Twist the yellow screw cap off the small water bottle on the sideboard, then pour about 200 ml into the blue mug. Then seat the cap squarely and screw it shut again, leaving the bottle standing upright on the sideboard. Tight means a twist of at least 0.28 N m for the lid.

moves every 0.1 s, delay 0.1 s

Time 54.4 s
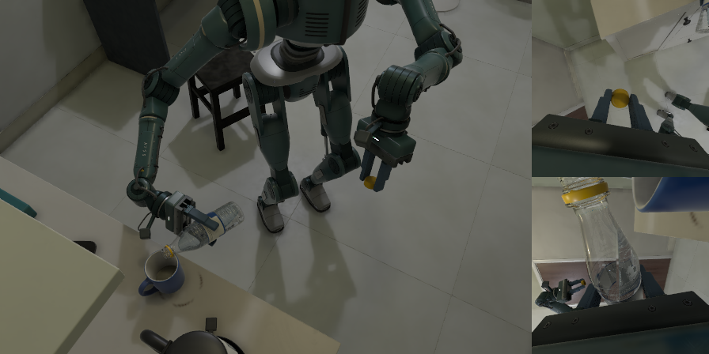C557 R467719352587508451482597484056e424698453 L552678362492594467446524581030e596657436

hold
hold
hold
hold
hold
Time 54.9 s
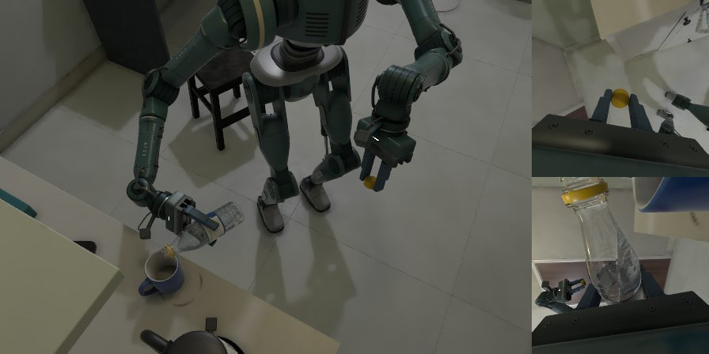C557 R467719352587508451482597484056e424698453 L552678362492594467446524581030e596657436

hold
hold
hold
hold
hold
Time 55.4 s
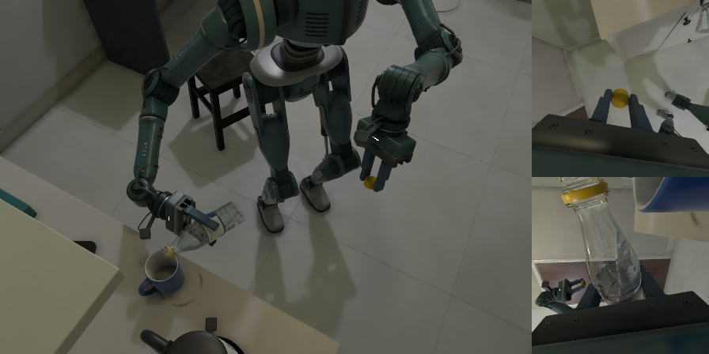C557 R467719352587508451482597484056e424698453 L552678362492594467446524581030e596657436

R500499500500500499500
R500498500502500498500
R501496501503500496500
R501493501505500494500
R501491501506500492500
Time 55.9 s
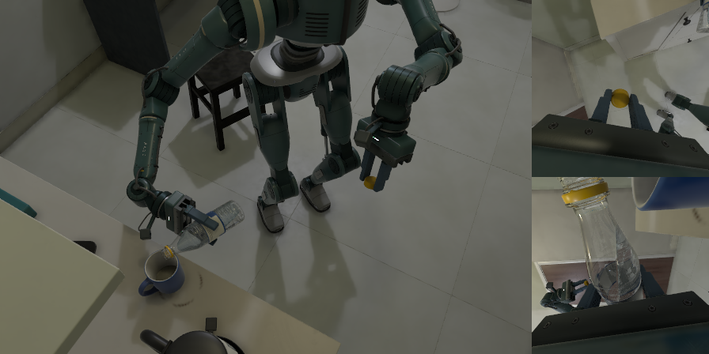C557 R467718352587506451486598487056e424698453 L552678362492594467446524581030e596657436

R500489500507500492500
R500490500506500493500
R500492500504500495500
R500495500502500497500
R500497500501500499500
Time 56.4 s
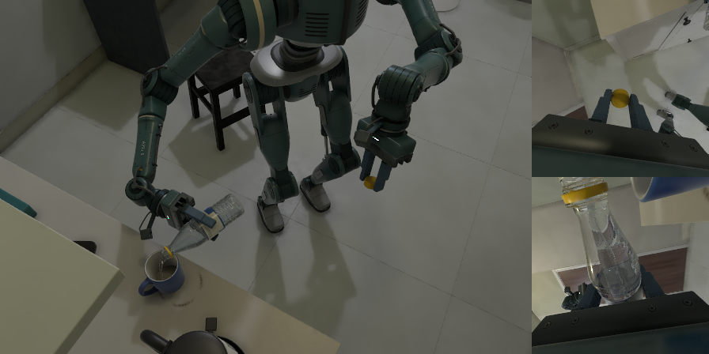C557 R467713352588501452498600497056e423697453 L552678362492594467446524581030e596657436

R500498500501500499500
R500498500
R500498500501500499500
R500498500
hold
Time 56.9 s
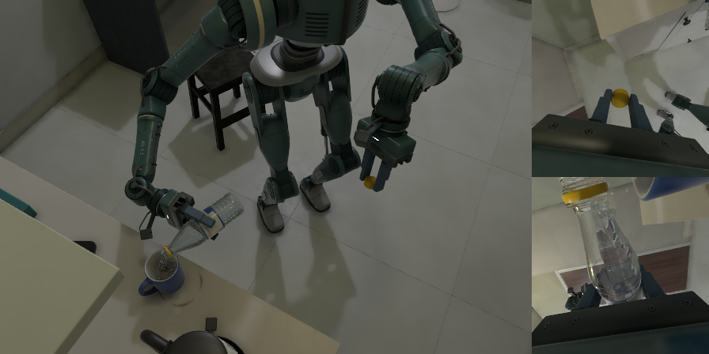C557 R467712352588500452499600499056e423697453 L552678362492594467446524581030e596657436

R500498500501500499500
hold
R500498500
R500498500500500499500
R500498500501500499500
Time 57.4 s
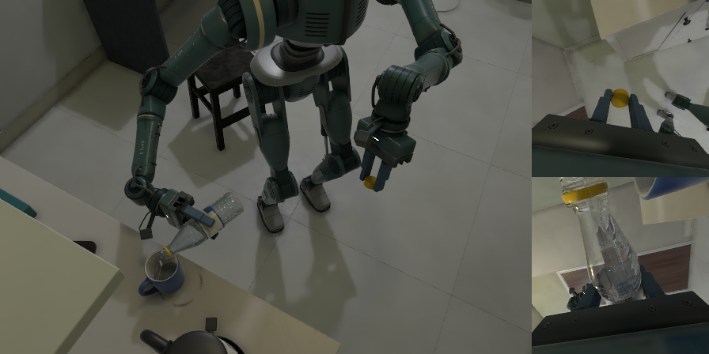C557 R467712352588500452500600500056e423696453 L552678362492594467446524581030e596657436

R500499500501500499500
R500499500
R500499500501500499500
R500498500
R500498500
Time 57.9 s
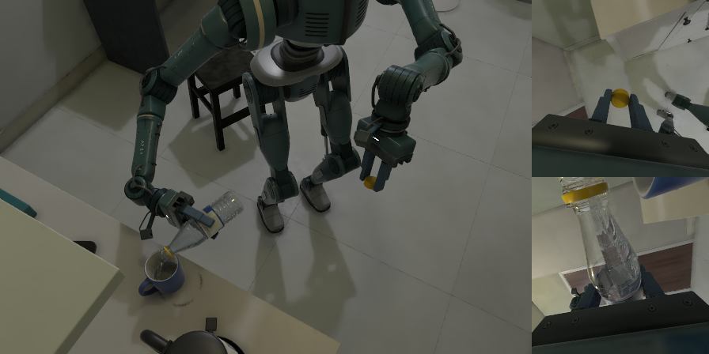C557 R467711352588499452502600502056e423696453 L552678362492594467446524581030e596657436

R500498500500500499500
hold
R500498500501500499500
hold
R500498500501500499500
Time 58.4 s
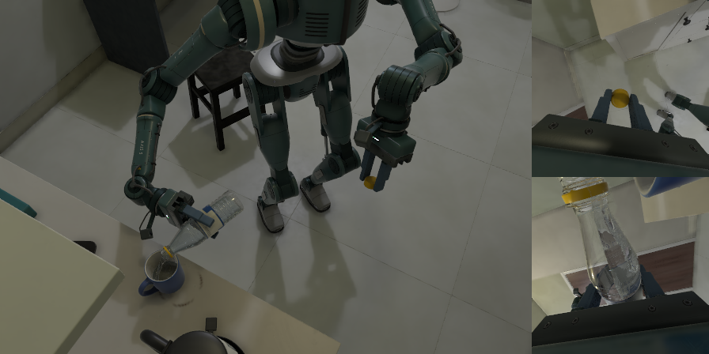C557 R467710352588498452504600503056e423696453 L552678362492594467446524581030e596657436

hold
R500499500501500499500
R500499500
R500498500
R500498500501500499500
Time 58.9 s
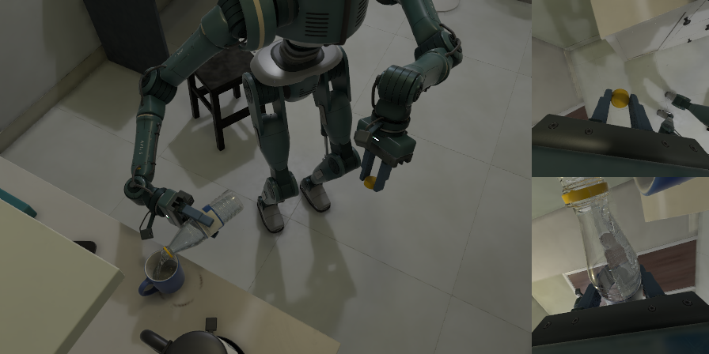C557 R467710352588498452505600504056e423696453 L552678362492594467446524581030e596657436

hold
R499499500
R499498499500500499500
R500498499501500499500
R501498500501500499500
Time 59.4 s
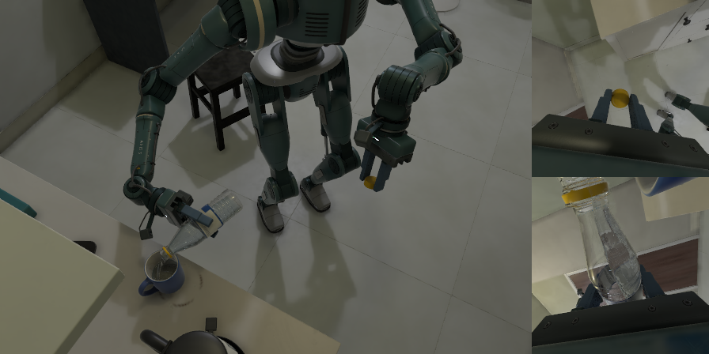C557 R467709352588497452507600505056e423696452 L552678362492594467446524581030e596657436

R500498500501500499500
hold
R500498500501500499500
R500498500
hold
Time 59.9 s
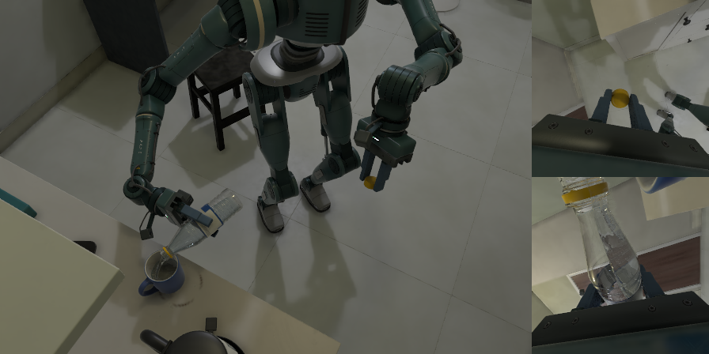C557 R467708352588496452508599507056e422696452 L552678362492594467446524581030e596657436

hold
R500502500499500501500
R501505501497500503500
R501508501495500506500
R501511501493500508500
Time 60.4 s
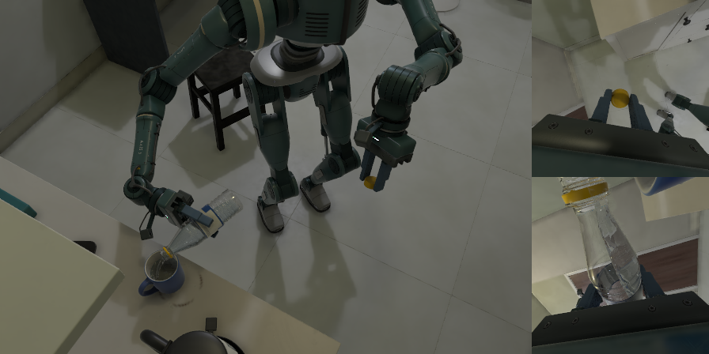C557 R467710352588497452505600504056e423696452 L552678362492594467446524581030e596657436

R501512501493500508500
R501511501494500507500
R501508500495500506500
hold
R500501500
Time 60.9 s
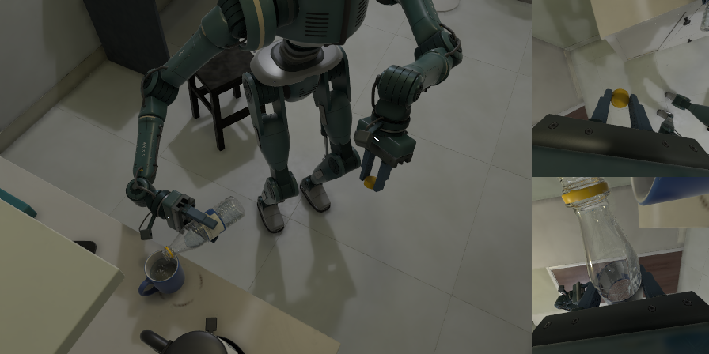C557 R467715352587503452492599493056e424697452 L552678362492594467446524581030e596657436

hold
R500500501500500500500
hold
hold
hold
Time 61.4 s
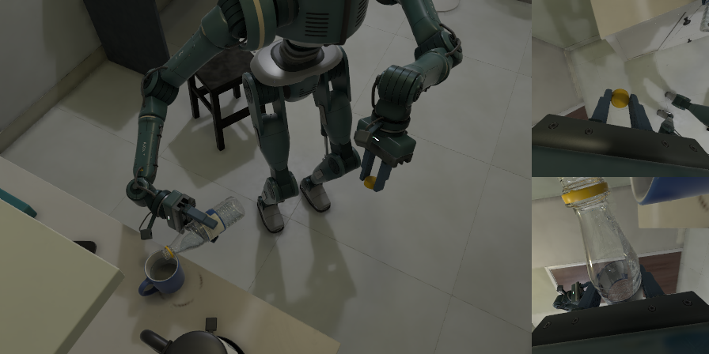C557 R467716352587503452492599493056e424697453 L552678362492594467446524581030e596657436

hold
hold
hold
hold
hold
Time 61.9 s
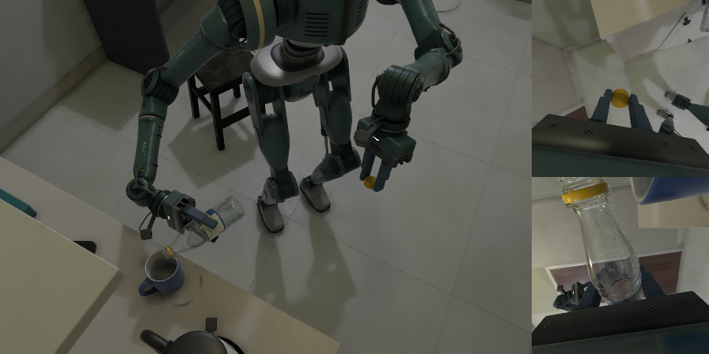C557 R467715352587503452492599493056e424697453 L552678362492594467446524581030e596657436

hold
hold
hold
hold
hold
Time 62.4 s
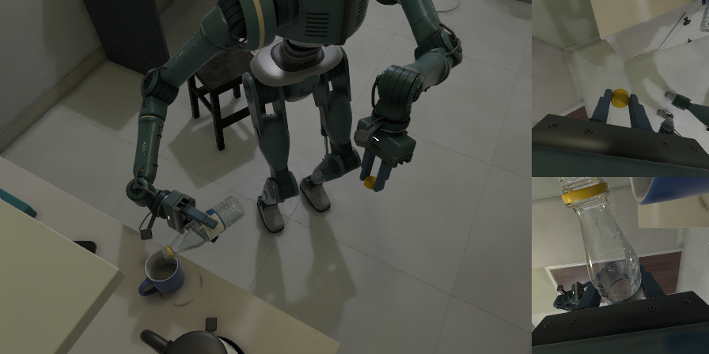C557 R467715352587503452492599493056e424697453 L552678362492594467446524581030e596657436

hold
hold
hold
hold
hold
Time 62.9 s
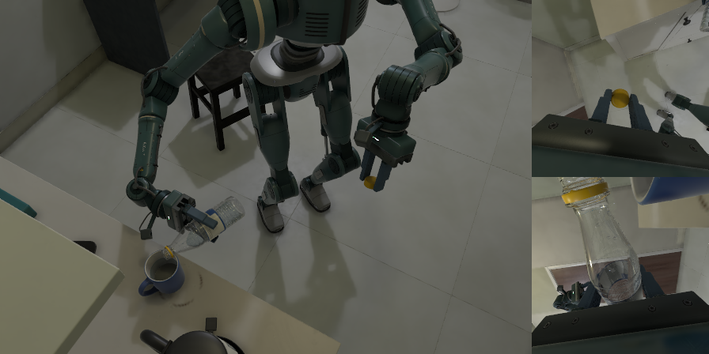C557 R467715352587503452492599493056e424697453 L552678362492594467446524581030e596657436

hold
hold
hold
hold
hold
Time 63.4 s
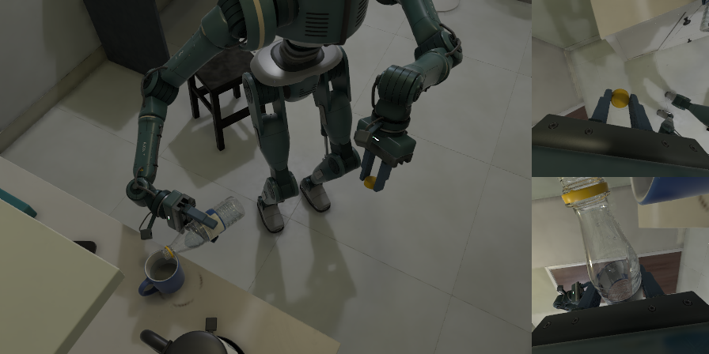C557 R467715352587503452492599493056e424697453 L552678362492594467446524581030e596657436

R500500500499500501500
R499502499498500502500
R499504499496500505500
R499507499494500507500
R499508499492500510500
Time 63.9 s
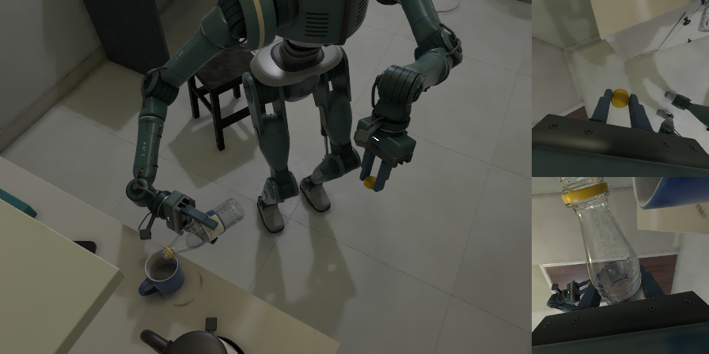C557 R467717352587506451487598488056e424697452 L552678362492594467446524581030e596657436

R498508499490500512500
R497505499489500513500
R497503498489500513500
R498499498489500513500
R498497498488500513500
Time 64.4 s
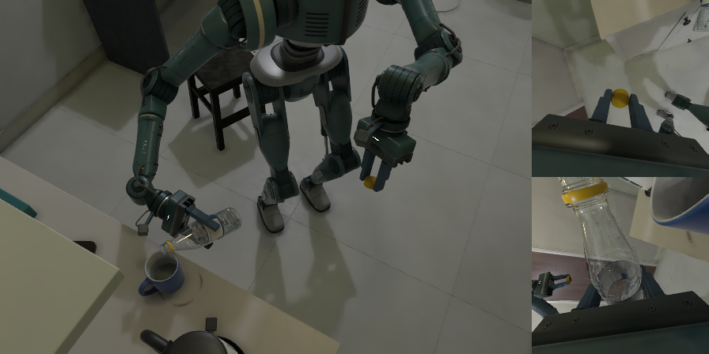C557 R466720351585516449465588469056e423697453 L552678362492594467446524581030e596657436

R501495498488500513500
R505495498489500512500
R514494497488499512500
R525495497488498511500
R535497497487498510500
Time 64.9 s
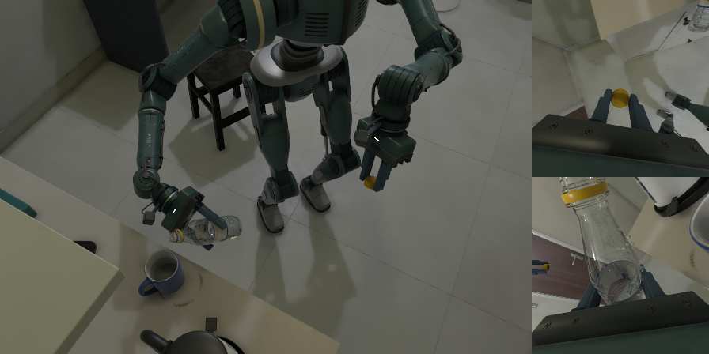C557 R470717350580524445446568450056e422696455 L552678362492594467446524581030e596657436

R542497498486498510500
R546497497486497510500
R548497497487497510500
R548497497486497510500
R548497498486497510500e509506484
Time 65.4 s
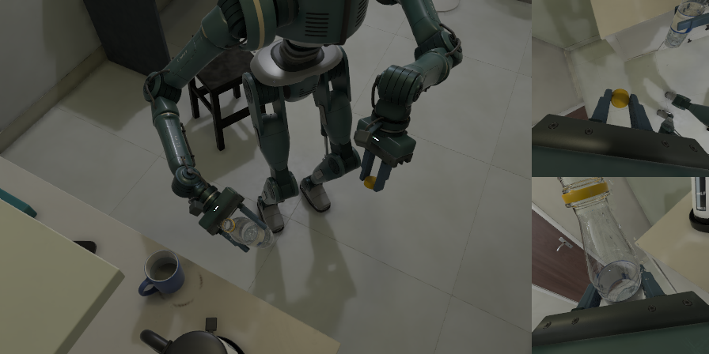C557 R494716348578524442438541433056e425699452 L552678362492594467446524581030e596657436

R548497497487497509500e509504480
R548497497487497509500
R548498497486497510500
R548498498486497510500e522512479
R549497498486496510500
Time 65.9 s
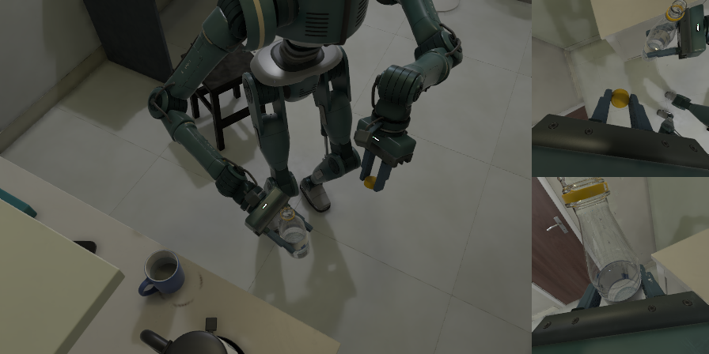C557 R521715347577522440437509423056e430700440 L552678362492594467446524581030e596656436

R548497497487497510500
R548498497487497510500
R546498498487497510500
R539498498488498508500 L500502499
R531498498491498506500 L500504499
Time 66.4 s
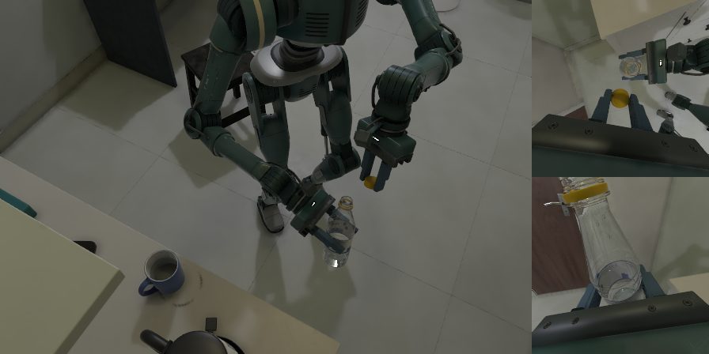C557 R546714346576521439443478421056e452713435 L552678362492594467446524581030e596657436

R520499499494499504500 L499508498
R511500500497499503500 L499511496
L499509497
L499505498
L500502499
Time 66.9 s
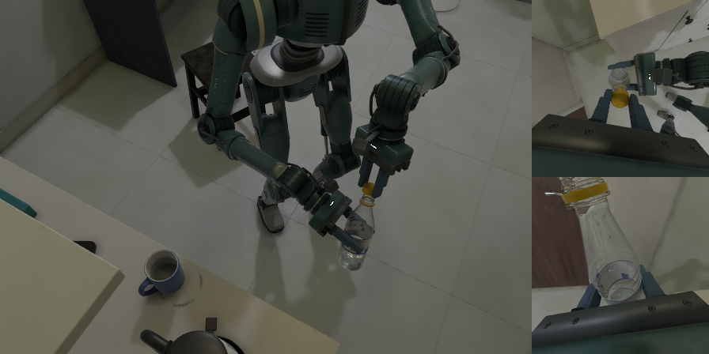C557 R554714345576520438446468422056e461716433 L552682360492594467446524581030e595658436

R500499500
hold
hold
hold
hold
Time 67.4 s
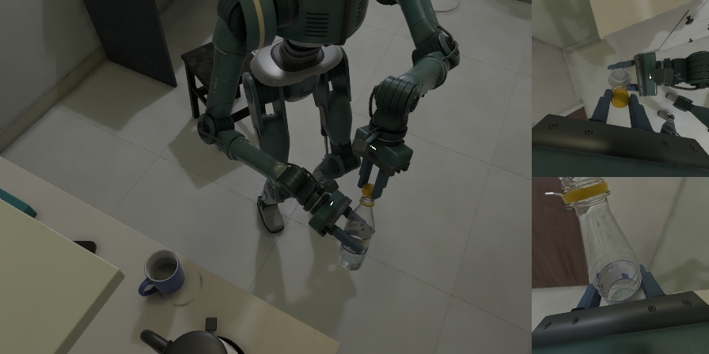C557 R554713345576520438446468422056e461716433 L552683360492594467446524581030e595658436

hold
hold
hold
hold
hold
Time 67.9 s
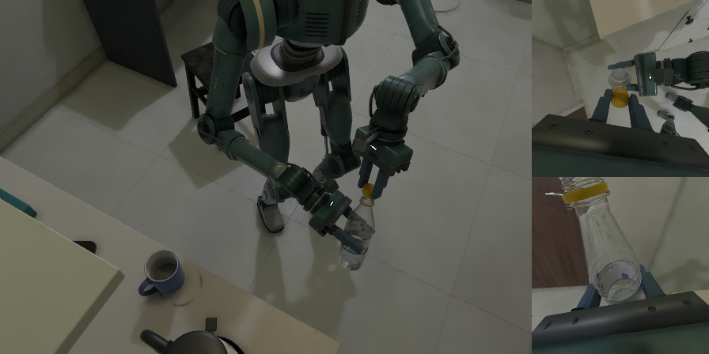C557 R554713345576520438446468422056e461716433 L552683360492594467446524581030e595658436

hold
hold
hold
hold
L500501500
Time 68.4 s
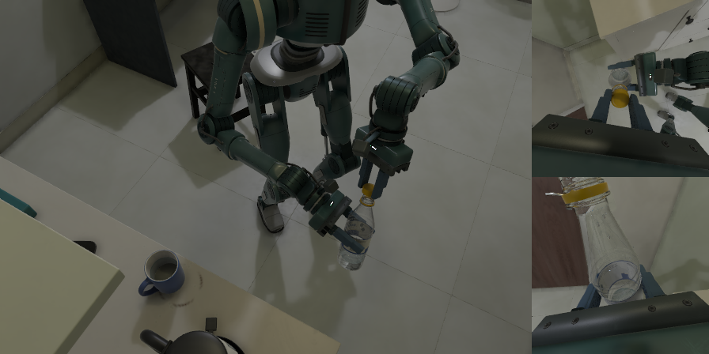C557 R554713345576520438446468422056e461716433 L552683360492594467446524581030e595658436

L501503499
L501504498
L500504498
L499504499
L499504499
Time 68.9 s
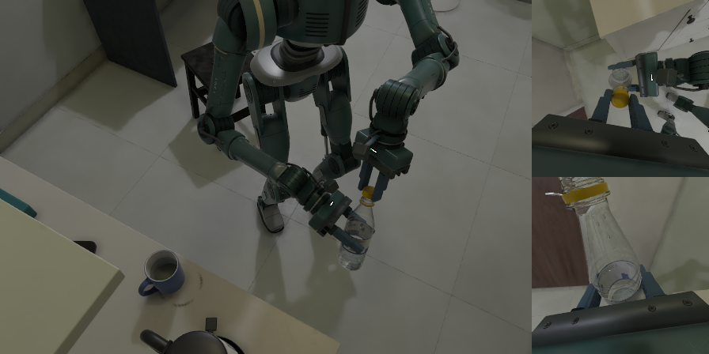C557 R554713345576520438446468422056e461716433 L552684359492594467446524581030e595659436

L500505498
L500505498
L499505499
L499504499
L499504499
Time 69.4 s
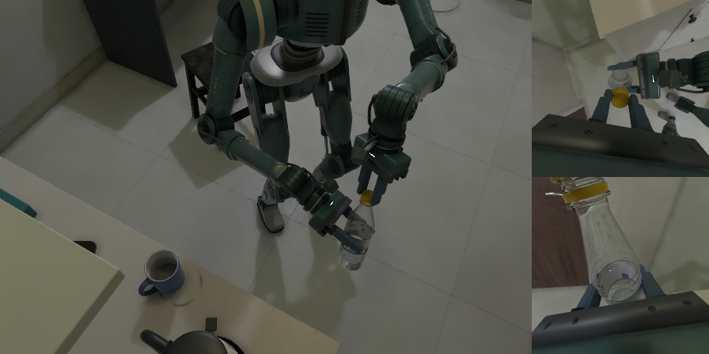C557 R554713345576520438445468422056e461716433 L551687359492594467446524581030e594660436

L500499500
hold
hold
hold
hold
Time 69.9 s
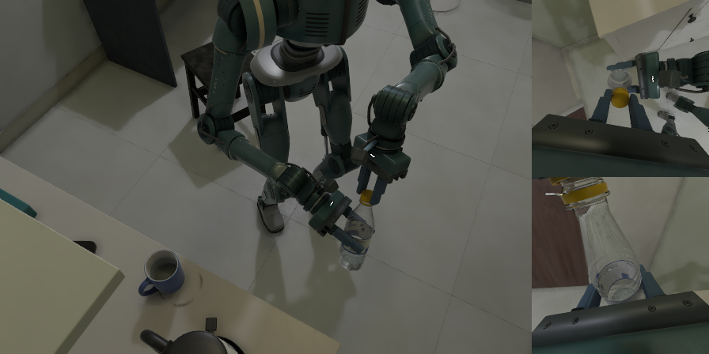C557 R554713345576520438446468422056e461716433 L551687359492594467446524581030e594660436

hold
L500500499498509497500
L500500499497520493500
L500500500496531489500
L500500500495539486500
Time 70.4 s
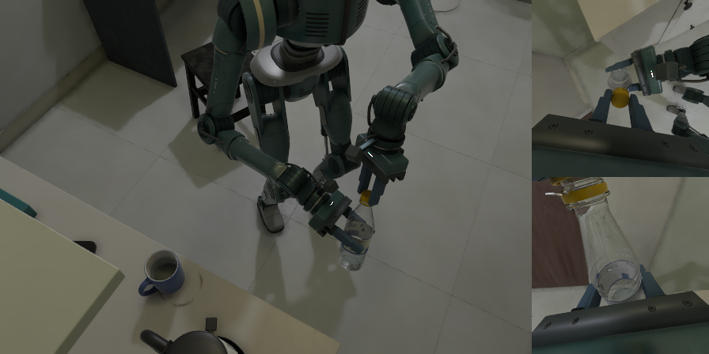C557 R554713345576520438445468422056e461716433 L551687359492594467466528590030e594659436

L500500500495546484500
L500500499495550482500
L500500499494551482500
L500500500494551482500
R500499501 L500500500494552482500
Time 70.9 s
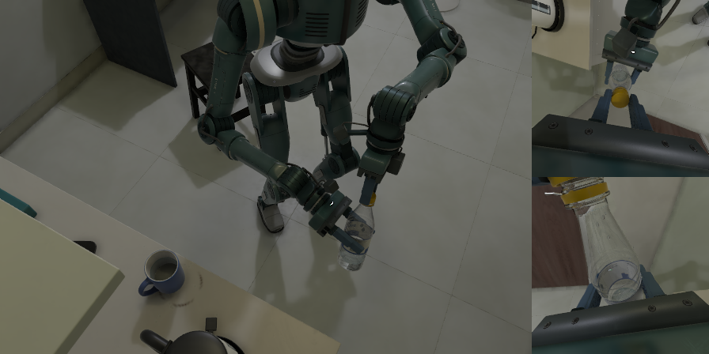C557 R554713345576520438446468423056e462716433 L552687359493594468557530576030e597655436

L500500499495552483500
L500500499495551483500
L500500499494552482500e503499500
L500500499494553483500
L500501499495553483500
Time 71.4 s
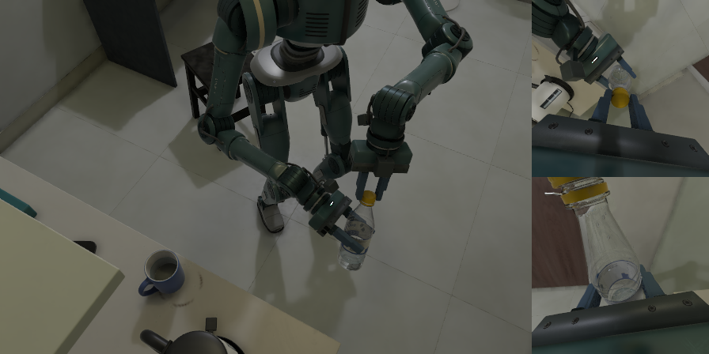C557 R554713345576521438445468422056e462716433 L552687359494594467599503490030e599652436

L500501499495552483500
L499500499495551483500
L499500499495552483500
L499501499496552483500
L499501500496552482500
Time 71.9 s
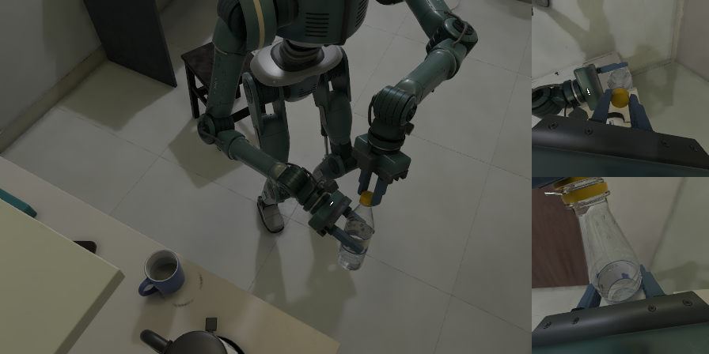C557 R554713345576521438445469422056e461716433 L552687358493594466543472414030e600648436

L499501500496552482500
L499501500496552482500
L499501500496551483500
L499501500497544485500
L499501500498534488500
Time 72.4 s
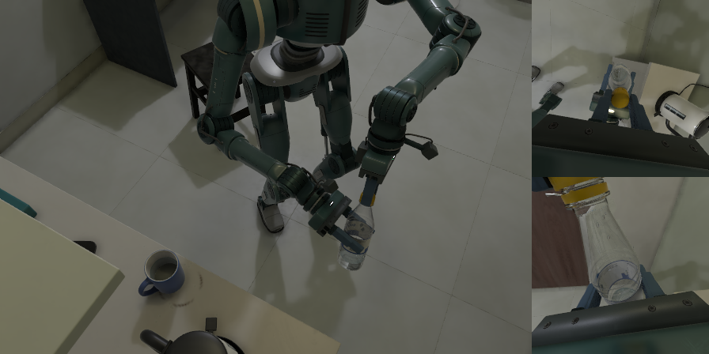C557 R554713345576520438446469422056e461716433 L552687358493594466446468422030e601646436

L499501500498524492500
L500501500499518494500
L500501500499513495500
L500501500499510496500
L500501500500509497500
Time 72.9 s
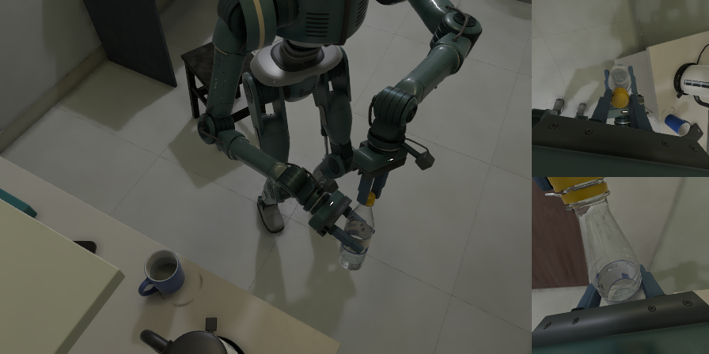C557 R554713345576520438445469423056e461716433 L552687358493594466417475449030e601644436

L500501500500509497500
L500501500499508497500
L500501501499509497500
R500499500500500500504 L500500500500499500500
R500500501501498500500
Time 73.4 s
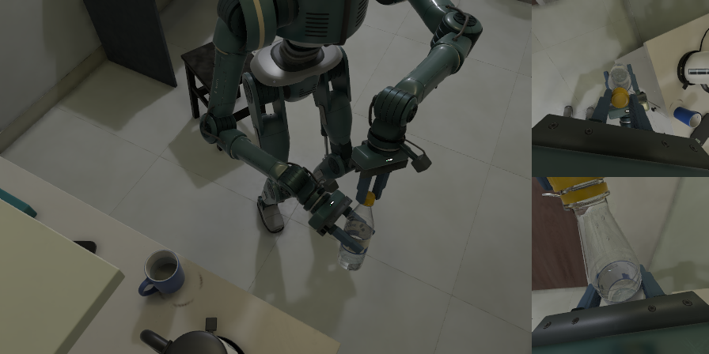C557 R554713345575519436443468424056e463717434 L552687358492594466411478460030e601644436

hold
R500500500
R500500500500500500500
L500500500500500500522
hold
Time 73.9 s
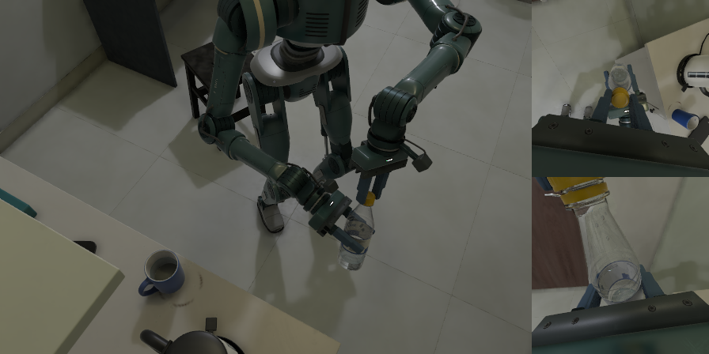C557 R554713345576520438445469423056e462716433 L552687358493594466412478457032e601644436

hold
hold
hold
hold
L501497501
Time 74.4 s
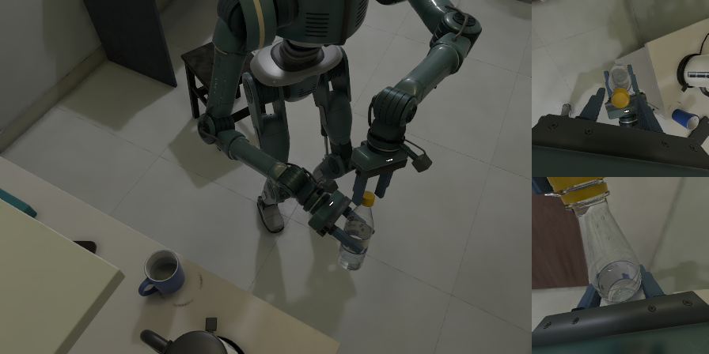C557 R554713345576520438445469423056e462716433 L552687358493594466412478457052e600644436

L501492503500500500506
R498499498 L502485506
R494499494501501500500 L503479510500500500511
R488499486503502499500 L504478516
R481500478504502499500 L504480522500500500510
